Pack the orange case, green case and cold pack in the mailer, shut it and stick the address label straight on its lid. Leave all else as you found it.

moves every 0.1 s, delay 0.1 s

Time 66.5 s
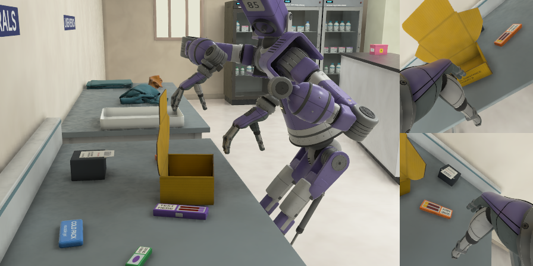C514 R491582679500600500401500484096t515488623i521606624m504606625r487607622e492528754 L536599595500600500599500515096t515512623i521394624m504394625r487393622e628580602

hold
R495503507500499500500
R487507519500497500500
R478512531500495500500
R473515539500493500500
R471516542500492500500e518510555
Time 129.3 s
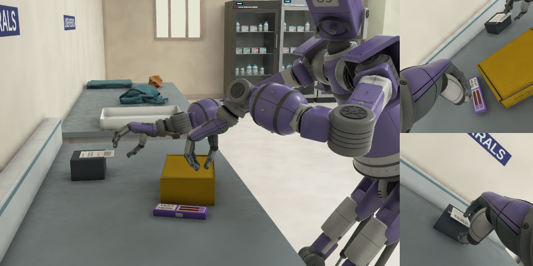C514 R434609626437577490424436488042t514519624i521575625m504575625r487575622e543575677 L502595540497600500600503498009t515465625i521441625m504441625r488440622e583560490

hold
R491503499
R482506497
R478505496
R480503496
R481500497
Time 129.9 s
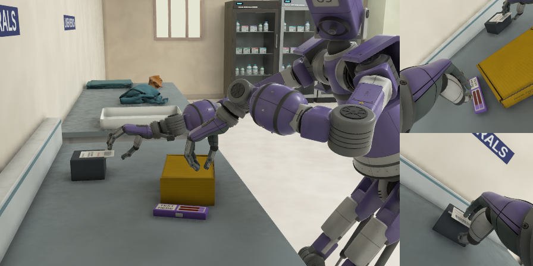C514 R429610625437577490424436488042t514519624i521575625m504575625r487575622e541574670 L502595540498600500600502498009t515465625i521441625m504441625r488440622e584560490

R483501498
R490500499
hold
hold
R500500500
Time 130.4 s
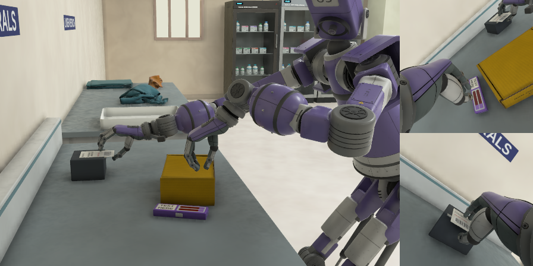C514 R422611624437577490424436488042t514519624i521575625m504575625r487575622e538572661 L502595540498600500600503498009t515465625i521441625m504441625r488440622e584560490

hold
hold
R500499500t501503500i500497500m500498500r500496500 L499500504
R501498500t501505500i500495500m500496500r500494500 L499500507
Ri500495500m500496500
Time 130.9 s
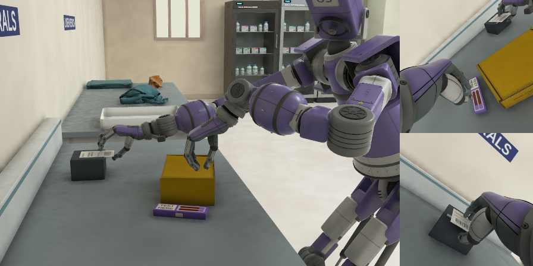C514 R422610624437577490424436488039t515520624i521574625m504574625r487573622e538573661 L502595541498600500600503498009t515465625i521441625m504441625r488440622e583560490

R500498500i500495500m500496500r500494500 L500500502
R500498500t500503500i500495500m500496500r500494500
R501497500i500495500m500496500r500494500
R501498501i500495500m500496500r500494500
Rt500503500i500495500m500496500r500494500
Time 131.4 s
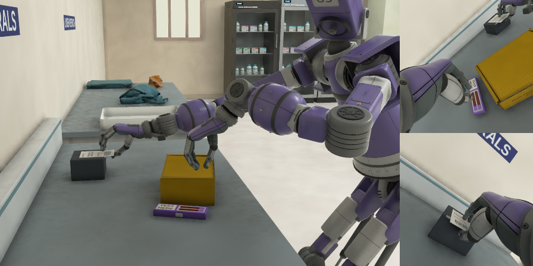C514 R422609624437577490424436488027t515525624i521566625m504568625r487564622e538572662 L502595542498600500600503498009t515465625i521441625m504441625r488440622e582560491

R500498500i500495500m500496500r500494500
R501498499t500503500i500495500m500496500r500494499 L500500500
R501498500t500503500i500494500m500496500r500494499
R501498500t499503500i500494500m500496500r500494500
Rt499504500i500494499m500496500r500495500
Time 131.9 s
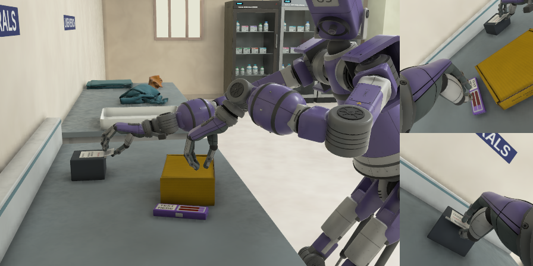C514 R423609624437577490424436488016t516529624i521558626m504562625r487555621e538572663 L502595542498600500600502498009t515465625i521441625m504441625r488440622e582560491

R500498500t500504500i500494499m500496500
R500498501t500504500i500495500m500495500
R501497501t500504500m500495500
R501498500t500504500m500495500
Rt500504500m500495500
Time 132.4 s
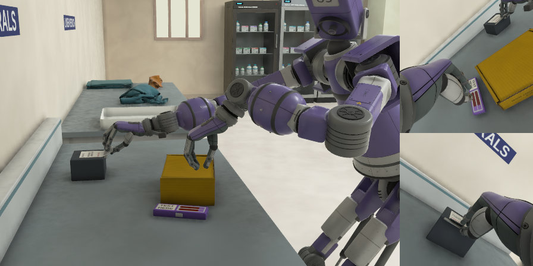C514 R423607624437577490424436488004t515534624i521551626m504555625r487551621e538571664 L502595542498600500600503498009t515465625i521441625m504441625r488440622e582560491

R500498499t500504500
R500497500t500501500i500497499m499500500r500499500
R499492500t501506498i500494498m500500499r500496500
R497487499t501512496i499490496m500498498
R494479499t502516494i499489496m500496498
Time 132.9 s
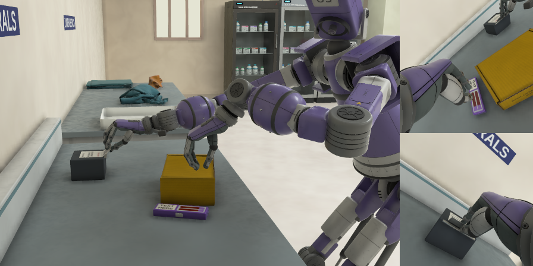C514 R423605624437577490424436488000t515537624i521550625m504552625r487549622e537571665 L502595542498600500600502498009t515465625i521441625m504441625r488440622e582560491

R493474499
R492469499i499488496e492478504
R493464499t502514495m501496498e491474504
R494457499e492472506
R500456495e495475509
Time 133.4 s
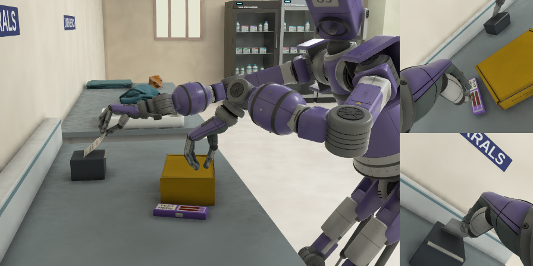C514 R419590623437577490424436488000t515539624i520548625m504551625r487547621e534561666 L502595542497600500600503498009t515465625i521441625m504441625r488440622e582560491

R517469485500501501500i500491496e501489516
R534484475500501502500
R544499470500502503500
R547503468500502503500
R549504469500503504500e508518506
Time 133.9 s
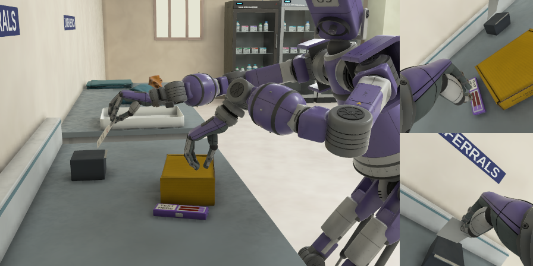C514 R432579613434575492426434490000t515539624i522549625m505551625r487547621e535558673 L502595542498600500600503498009t515465625i521441625m504441625r488440622e582560491

R550502471499503505500e507516503
R551501474499503506500e506517500
R552500475499504506500e506518496
R553500477500505507500e505518491
R554499476500505507500e504518487
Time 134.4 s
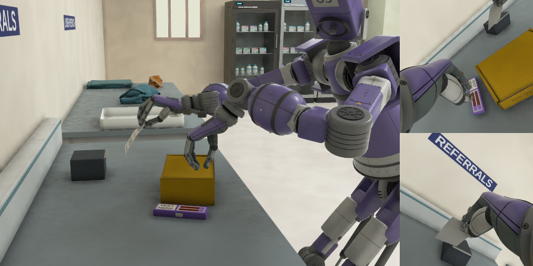C514 R458579600427568495432427495000t515539624i522549625m505551625r487547621e538567675 L502595542498600500600502498009t515465625i521441625m504441625r488440622e582560491

R552501477500504506500e504519483
R552503477499504506500e504519479
R552505476499503505500e504519475
R552506475499503505500e505520472
R544506479500503504500t502514495m500495498e505517473
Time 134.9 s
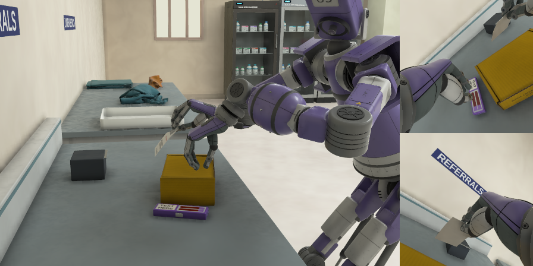C514 R485580588420560499440420499000t515539624i522549625m505551625r487547621e540576666 L502595542498600500600502498009t515465625i521441625m504441625r488440622e582560491

R536506483500502503500e509518476
R519504491e508513486
R507502496
hold
hold
